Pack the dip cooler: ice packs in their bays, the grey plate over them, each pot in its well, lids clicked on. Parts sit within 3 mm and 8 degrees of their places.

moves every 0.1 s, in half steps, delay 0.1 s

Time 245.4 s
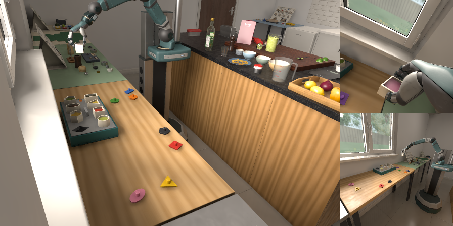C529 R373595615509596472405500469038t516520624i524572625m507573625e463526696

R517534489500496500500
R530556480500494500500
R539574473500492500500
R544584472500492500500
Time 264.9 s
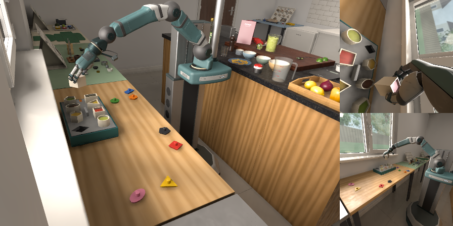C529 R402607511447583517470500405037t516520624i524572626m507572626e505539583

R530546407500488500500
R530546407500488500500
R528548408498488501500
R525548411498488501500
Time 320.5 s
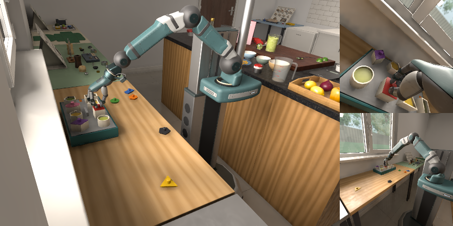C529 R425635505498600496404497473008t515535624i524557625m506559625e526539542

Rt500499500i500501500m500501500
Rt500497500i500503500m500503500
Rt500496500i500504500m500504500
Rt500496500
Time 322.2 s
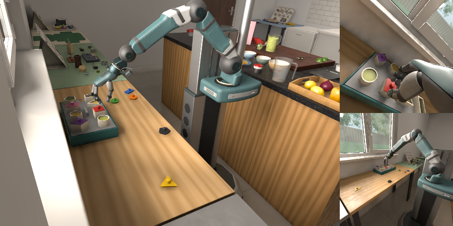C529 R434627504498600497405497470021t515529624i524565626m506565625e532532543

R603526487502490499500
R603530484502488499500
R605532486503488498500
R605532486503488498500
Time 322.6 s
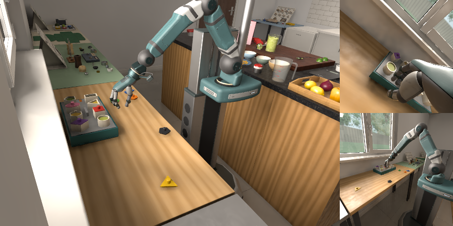C529 R456633501498600498408497462024t515527624i524566626m506566625e543524543

R603532484502486499500
R605530483502486499500
R605530483502484499500
R603532484502484499500
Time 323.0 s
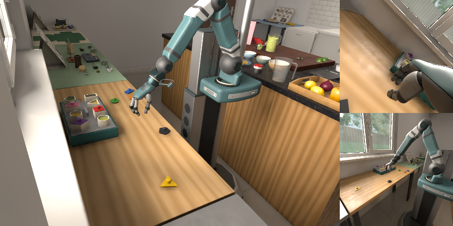C529 R478639498499600499412498453024t515527624i524566626m506566625e551520543

R603534484503482498500
R596536485503482498500
R570534487500488497500
R543530490499492498500
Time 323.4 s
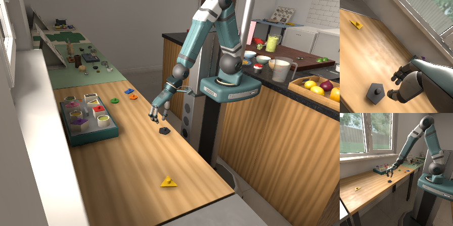C529 R499647495499600500419500442024t515527624i524566626m506566625e557518541

R522518493
R509506496
hold
hold
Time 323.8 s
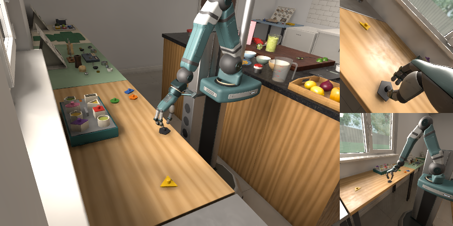C529 R503650494500600500420499440024t515527624i524566626m506566625e556519539

hold
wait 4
R500514500
R500526500t500506500i499494500m500495500
R500532500
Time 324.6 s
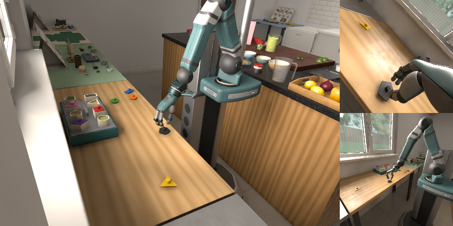C529 R503651494500600500420500440024t515527624i524566626m506566625e555519538

R500528500i500494500m500495500
R500516500t500505500i500494500m500495500
R500506500t500504500i500494500m500495500
Rt501500500i500493500m500495500
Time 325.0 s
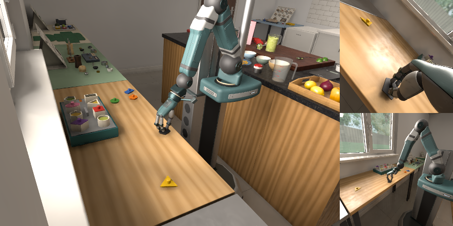C529 R503656494500600500420500440011t515533625i524559626m506560625e551522535

Rt500503499i500497499m500499499
Rt501507498i499497498m500498499
Rt501512497i499497498m500498499
Rt501511497m500498499
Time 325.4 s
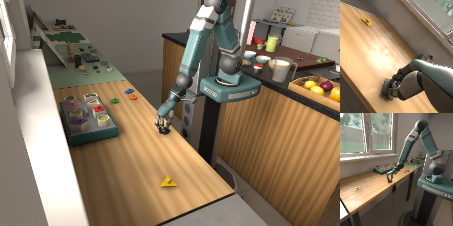C529 R503656494500600500420499440009t515533625i524556626m506558625e551522535

R500498500i499495498m500497498
R493480498
R484458492
R463436481500502500500
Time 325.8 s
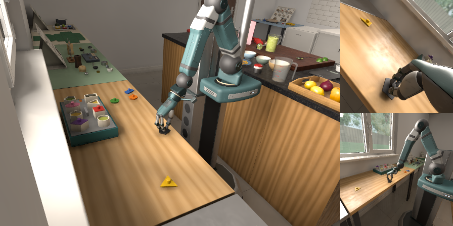C529 R502655494500600500420500440008t515535624i524557626m507558625e552522536

R444424470
R432422464500502500500
R428422462500504500500
R425424461
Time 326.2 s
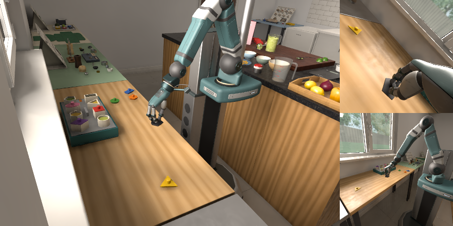C529 R492640488500600500419500441008t515535624i524557626m507558625e557518540

R424424460500502500500
R424426460500502500500
R424426460
R425426461498502501500
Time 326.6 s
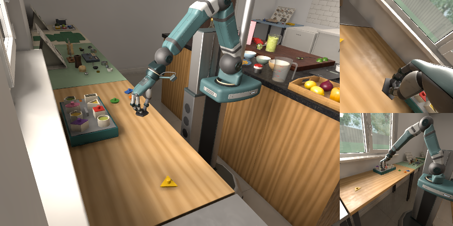C529 R476623480500600500418500443008t515535624i524557626m507558625e556519540

R427426460498502501500
R427426460498502501500
R429432463
R444446472
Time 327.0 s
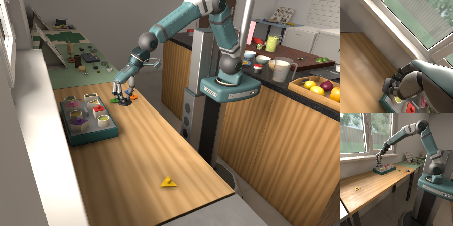C529 R460607471500600500417500444008t515535624i524557626m507558625e550523537

R463462481
R483480491498502501500
R493494498
hold
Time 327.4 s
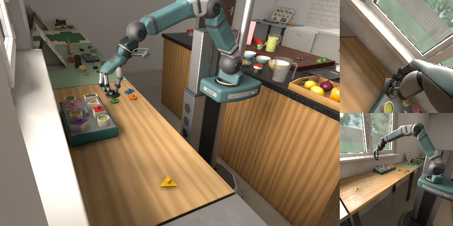C529 R451599467500600500417500445008t515535624i524557626m507558625e545526534

hold
hold
B495500500
B485500500
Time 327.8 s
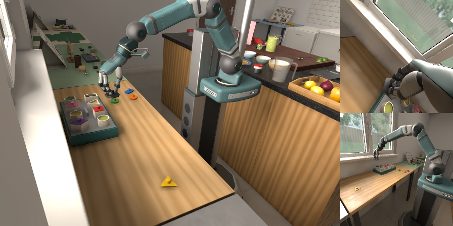C529 R450599467500600500416500445008t515535624i524557626m507558625e545526534

B474500501
B464500502
B455500502
B447500502
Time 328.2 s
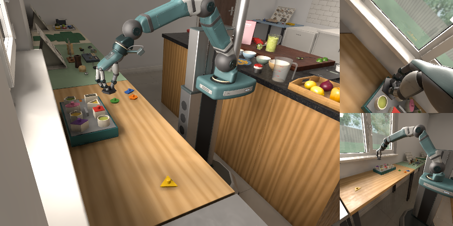C529 R445599478500600500416499445008t515535624i524557626m507558625e540526543

Rt502509498 B440500502
B436500501
B433500501
B432500501
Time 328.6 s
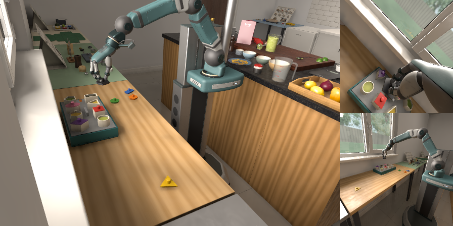C529 R433599501500600500416499445008t515535625i525557626m507558625e528526565

B432500501
R502500499502500499500 B434500500
B438500500
B444500500
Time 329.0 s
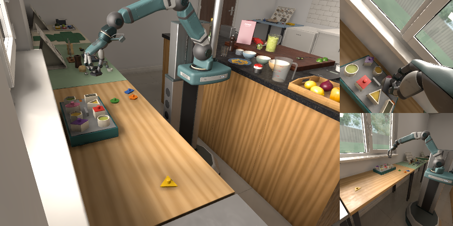C529 R419599526500600500417500445008t515535625i525557626m507558625e515527590

R502500499 B451500500
B460500500
B470500500
B480500500
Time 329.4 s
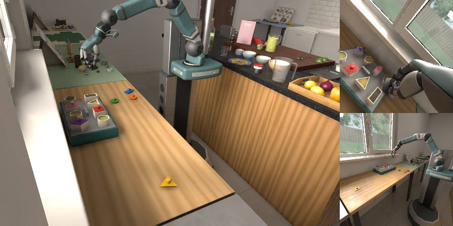C529 R410599544500600500417500445008t515535625i525557626m507558625e505527609

B491500500
hold
hold
hold
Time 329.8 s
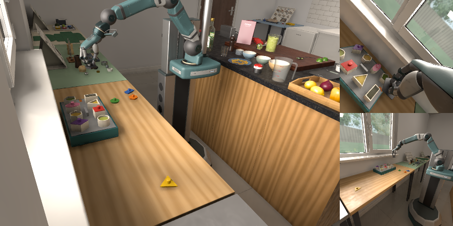C529 R409599546500600500417500444008t515535625i525557626m507558625e503527614

hold
R491512494 B500500500
R479526486498502501500
R462546476
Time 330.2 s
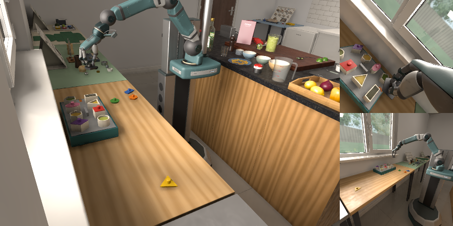C529 R408601546500600500417500445008t515535625i525557626m507558625e502527613

R450560470497504500500
R443568465496504501500
R443568465496504501500
R445568467496504501500
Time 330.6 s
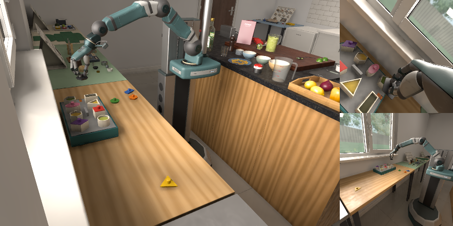C529 R397613539500600498415499447008t515535625i525557626m507558625e492538607

R445570467497504502500
R453564471497502502500
R465554477497502502500
R476542485497502502500
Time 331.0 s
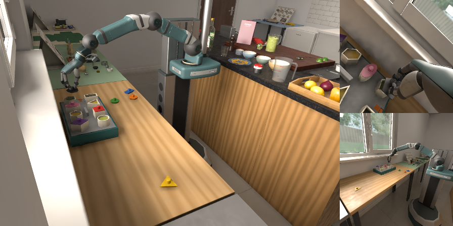C529 R386627533500600496414498449008t515535625i525557626m507558625e482554601

R486534491
R494520495
R499504498498500501500
hold
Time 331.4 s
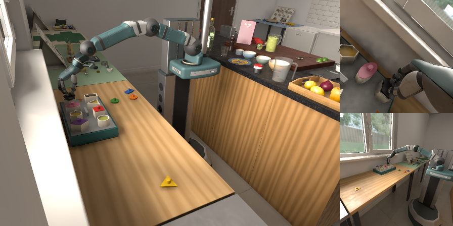C529 R383633531499600495414497449008t515535625i525557626m507558625e479562599

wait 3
R500500500
hold
hold
R500506500
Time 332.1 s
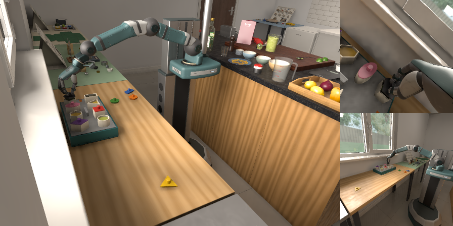C529 R383633531499600495414497450008t515535625i525557626m507558625e479562599

R500512497503498500500
R500516497
R502518499
R500518500500500500500
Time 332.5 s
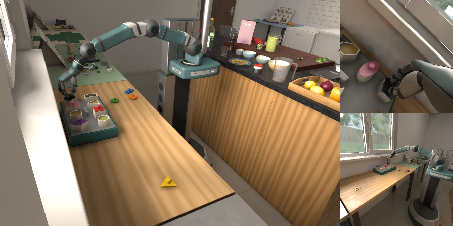C529 R383636531499600496414497448008t515535625i525557626m507558625e478563598

R500520500
R500522500
hold
hold
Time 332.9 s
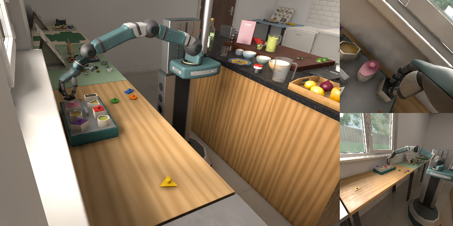C529 R383636531499600496414497448008t515535625i525558626m507558625e478564598

R500518500
R500510500
R500500500
R500490500
R500484500
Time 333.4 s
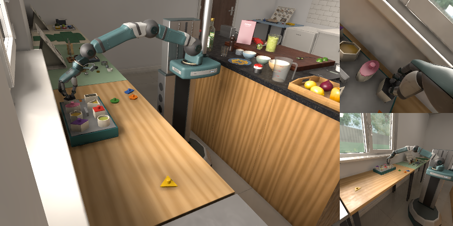C529 R383636531500600496414498448008t515535625i525558626m507558625e478564598

R498484501
hold
hold
hold
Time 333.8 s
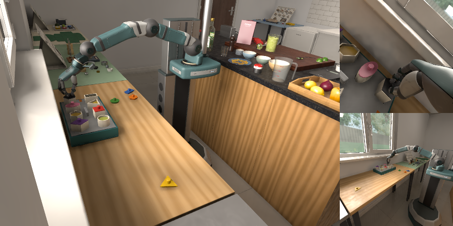C529 R383634531499600496414497448008t515535625i525558626m507558625e478563598

R502508499
R502516499t501507498i499495499m500498500
R500512500t501502500i499498500m500499500
Rt500499500i500501500m500501500
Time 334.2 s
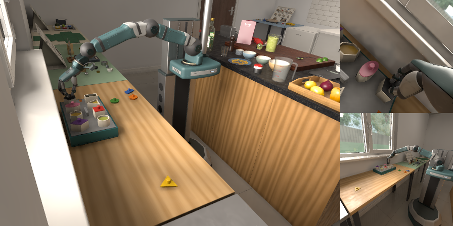C529 R383636531499600496414497448008t515535625i525558626m507558625e478563598

Rt500497500i500503500m500503500
Rt500495499i500505499m500505499
Rt500494499i500507499m500506499
Rt500496500i499504500m500503500
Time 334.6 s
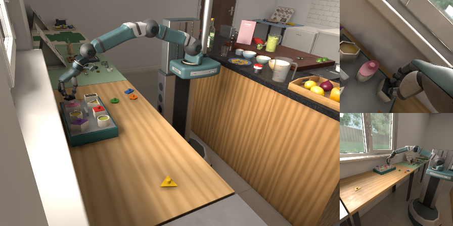C529 R383636531499600496414497448014t515532625i525561626m507561625e478563598

Rt500499500i499502500
hold
hold
R500498500
R500480500
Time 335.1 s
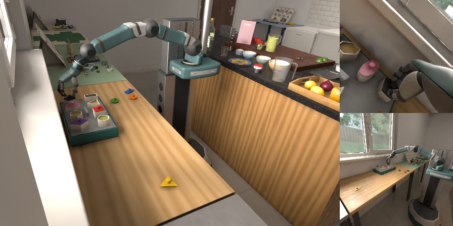C529 R383636531499600496414497448020t515529624i524565625m507564625e478563598

R505460504
R529452521
R557460542t500498500i500502500m500502500
R578478556502500499500
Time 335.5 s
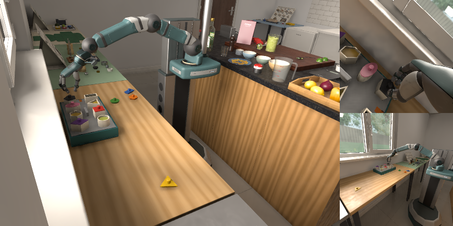C529 R387629534499600496414497449020t515529624i524565625m507564625e481557600

R587500565i500501500
R588516566503498498500
R590518565
R590518565
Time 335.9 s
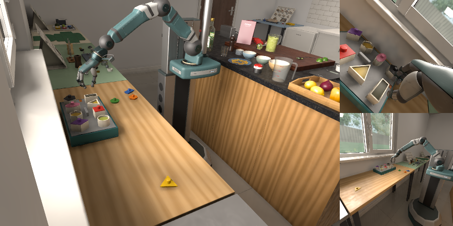C529 R406629547499600497415498448024t515527624i524566625m507566625e493537608

R588518566502500499500
R588520566503498498500
R588520566
R588520566503500498500
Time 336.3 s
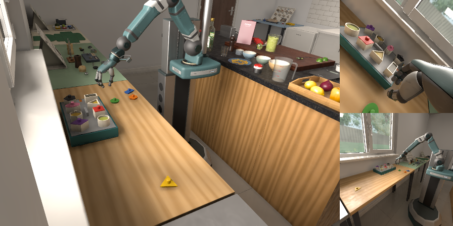C529 R425633561499600498415498448024t515527624i524566625m507566625e504525616

R588520566
R588520566
R586524563503500498500
R578540556
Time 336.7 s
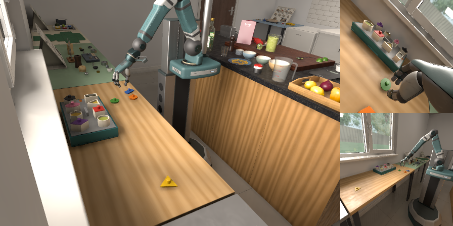C529 R444637574499600499415499448024t515527624i524566625m507566625e514518623

R565554549
R537556529
R513548510
R501528502
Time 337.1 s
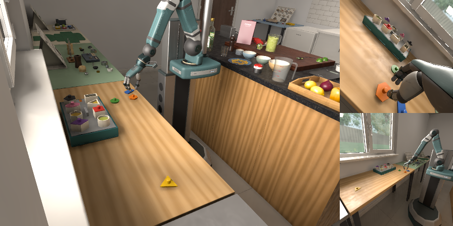C529 R456647583500600500415500448024t515527624i524566625m507566625e516517624

R499510498
hold
hold
hold
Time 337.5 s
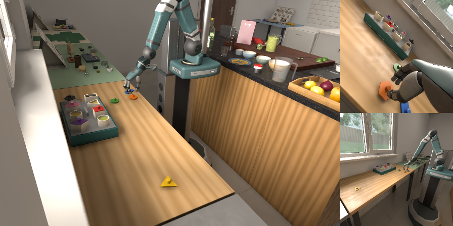C529 R456650583500600500415500448024t515527624i524566625m507566625e512519622

R500512500
R502524499t500505500i500495500m500495500
R500530497500498500500
R499526498t500505500i500495500m500495500
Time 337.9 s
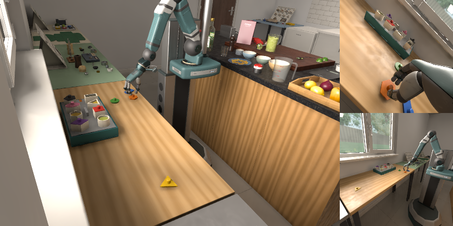C529 R456653582500600500415500448019t515529624i524564625m507564625e510520621

R501516502t500504500i500495500m500495500
R501506502500500500500t500504500i500495500m500495500
Rt500504500i500495500m500495500
Rt500499500i500494500m499500500
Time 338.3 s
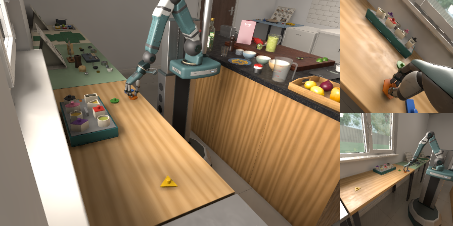C529 R456656582500600500415500447010t515533625i524558626m507559626e507522619

Rt500504499i500498499m499498499
Rt500508497i499498498m499497498
Rt500507498i499500499
R499498498i499498499m500497499
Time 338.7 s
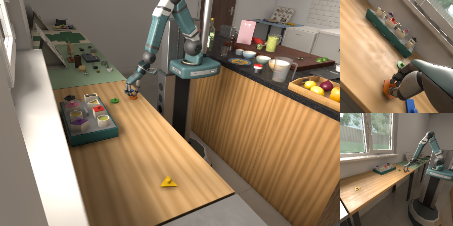C529 R456656582500600500415500447008t515534624i524557625m506558625e507522619

R496482495i499496499
R493464490
R482444476500498500500
R467430460500496500500
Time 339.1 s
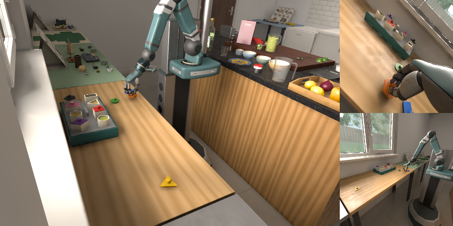C529 R455651581500600500415500447008t515534624i524557625m506558625e510520620

R458428449500494500500
R455430441500494500500
R453432438500494500500
R453434438
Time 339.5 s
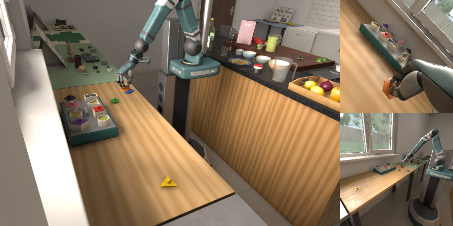C529 R445636570500600500417500444008t515534624i524557625m506558625e516518622

R453434438498496501500
R454434437498494501500
R454434437
R453436438500496500500
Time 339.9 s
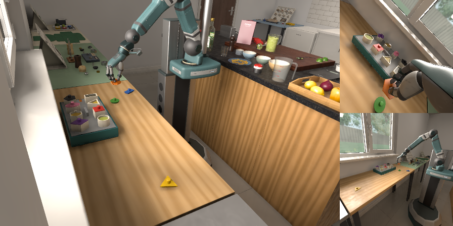C529 R435621557500600500420500441008t515534624i524557625m506558625e515518620

R453436438498496501500
R453436438498496501500
R454436440
R458440444500496500500
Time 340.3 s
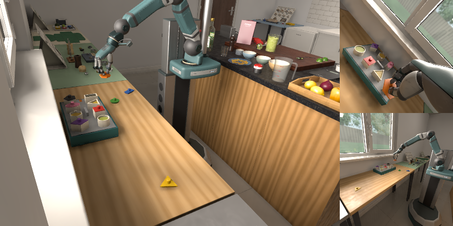C529 R424607544500600500421500439008t515534624i524557625m506558625e510522615

R467454457
R480468470
R491484484
R496496495498500501500
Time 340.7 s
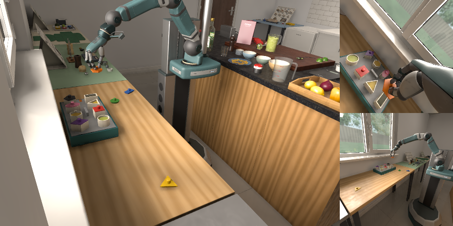C529 R418599535500600500422500437008t515534624i524557625m506558625e506526611

hold
hold
B501500500
B509500499
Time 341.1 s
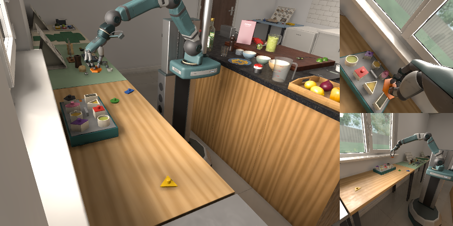C529 R418599535500600500422500437008t515534624i524557625m506558625e505526610

B524500497
R504500495 B539500495
B549500494
B552500493
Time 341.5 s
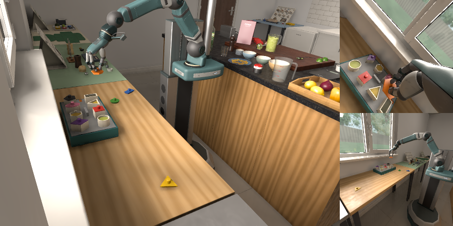C529 R423599526500600500421500438008t515534624i524557625m506558625e509526602

B549500493
B539500495
B524500497
hold
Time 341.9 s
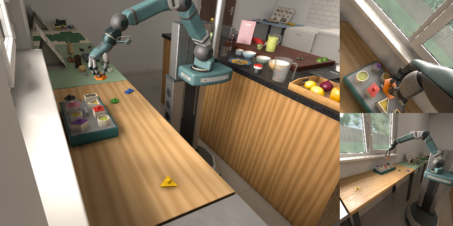C529 R429599510500600500421500439008t515534624i524557625m506558625e518526585

hold
hold
hold
hold
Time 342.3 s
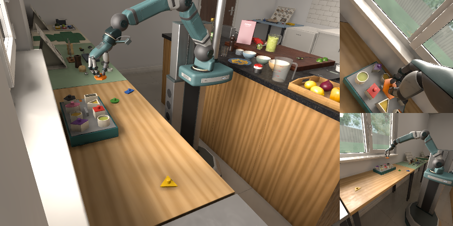C529 R429599511500600500420500440008t515534624i524557625m506558625e519526583

hold
R490512493
R478528484
R459546473
